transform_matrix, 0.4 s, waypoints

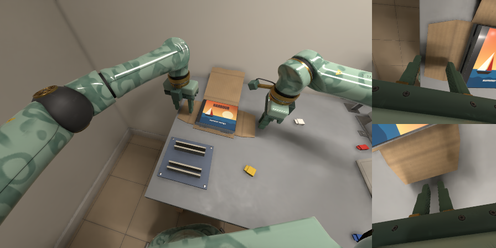R 449 -330 24, -1 0 -100, 86 -51 -1, 16. L 566 -60 24, -4 -10 -99, -53 -84 10, 49. Base. Head -9 53. Camera 190 -11 428, 59 -9 -80, -15 -99 0
right matrix: 0.509 0.861 -0.008 0.449 0.861 -0.509 0.000 -0.330 -0.004 -0.007 -1.000 0.024; gripper: 0.016
left matrix: 0.845 -0.533 -0.041 0.566 -0.534 -0.840 -0.095 -0.060 0.016 0.102 -0.995 0.024; gripper: 0.049
base: 0.000 0.000 0.000
head: -0.150 0.932

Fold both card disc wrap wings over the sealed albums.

right matrix: 0.516 0.856 -0.009 0.449 0.856 -0.516 0.000 -0.332 -0.004 -0.008 -1.000 0.008
left matrix: 0.845 -0.533 -0.041 0.566 -0.534 -0.840 -0.095 -0.062 0.016 0.102 -0.995 0.012
